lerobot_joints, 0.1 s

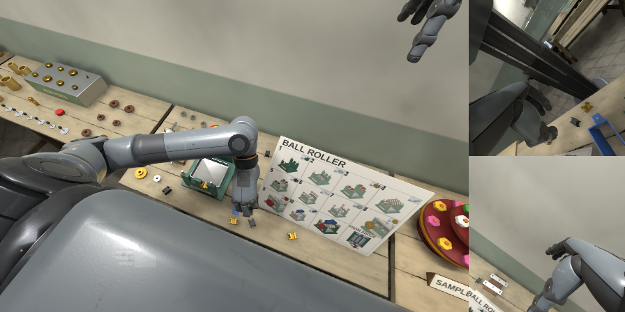R joints 91 74 -53 105 -98 91 -128, 521 -122 1379, 1 0 -100, 100 0 1, 96, tips 17 -13 122, 29 106 123, 6 107 125, -18 107 121. L joints 21 46 -49 130 86 -92 -102, 290 51 977, 6 -29 -96, 98 19 0, 32, tips 17 -23 123, 26 -71 125, 6 -71 125, -13 -40 67. Torso joints 810. Base. Head 22 60. Camera 112 25 1548, 46 18 -87, 37 -93 0
{"right_j1.pos": 91.1, "right_j2.pos": 73.7, "right_j3.pos": -52.5, "right_j4.pos": 105.3, "right_j5.pos": -97.7, "right_j6.pos": 90.6, "right_j7.pos": -127.7, "right_grip.pos": 100, "right_thumb_x.pos": 16.8, "right_thumb_y.pos": -12.7, "right_thumb_z.pos": 121.9, "right_index_x.pos": 29.1, "right_index_y.pos": 106.0, "right_index_z.pos": 123.5, "right_middle_x.pos": 5.6, "right_middle_y.pos": 107.0, "right_middle_z.pos": 124.6, "right_ring_x.pos": -18.0, "right_ring_y.pos": 106.8, "right_ring_z.pos": 121.1, "left_j1.pos": 21.3, "left_j2.pos": 45.9, "left_j3.pos": -49.1, "left_j4.pos": 130.1, "left_j5.pos": 85.8, "left_j6.pos": -91.5, "left_j7.pos": -102.2, "left_grip.pos": 33, "left_thumb_x.pos": 16.9, "left_thumb_y.pos": -22.8, "left_thumb_z.pos": 123.3, "left_index_x.pos": 25.7, "left_index_y.pos": -70.9, "left_index_z.pos": 124.9, "left_middle_x.pos": 5.6, "left_middle_y.pos": -70.9, "left_middle_z.pos": 124.7, "left_ring_x.pos": -13.1, "left_ring_y.pos": -40.3, "left_ring_z.pos": 66.7, "t1.pos": 810.4, "forward.pos": 0.0, "left.pos": 0.0, "turn_left.pos": 0.0, "pan.pos": 21.7, "tilt.pos": 60.2}

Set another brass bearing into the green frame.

{"right_j1.pos": 91.1, "right_j2.pos": 73.7, "right_j3.pos": -52.5, "right_j4.pos": 105.4, "right_j5.pos": -97.6, "right_j6.pos": 90.5, "right_j7.pos": -127.7, "right_grip.pos": 100, "right_thumb_x.pos": 16.8, "right_thumb_y.pos": -12.7, "right_thumb_z.pos": 121.9, "right_index_x.pos": 29.1, "right_index_y.pos": 105.9, "right_index_z.pos": 123.5, "right_middle_x.pos": 5.6, "right_middle_y.pos": 107.0, "right_middle_z.pos": 124.6, "right_ring_x.pos": -18.0, "right_ring_y.pos": 106.8, "right_ring_z.pos": 121.1, "left_j1.pos": 22.1, "left_j2.pos": 38.9, "left_j3.pos": -54.6, "left_j4.pos": 126.7, "left_j5.pos": 78.7, "left_j6.pos": -87.0, "left_j7.pos": -96.4, "left_grip.pos": 35, "left_thumb_x.pos": 16.9, "left_thumb_y.pos": -20.8, "left_thumb_z.pos": 123.3, "left_index_x.pos": 25.7, "left_index_y.pos": -71.5, "left_index_z.pos": 124.9, "left_middle_x.pos": 5.6, "left_middle_y.pos": -71.4, "left_middle_z.pos": 124.6, "left_ring_x.pos": -13.2, "left_ring_y.pos": -40.4, "left_ring_z.pos": 66.3, "t1.pos": 810.4, "forward.pos": 0.0, "left.pos": 0.0, "turn_left.pos": 0.0, "pan.pos": 21.7, "tilt.pos": 60.2}
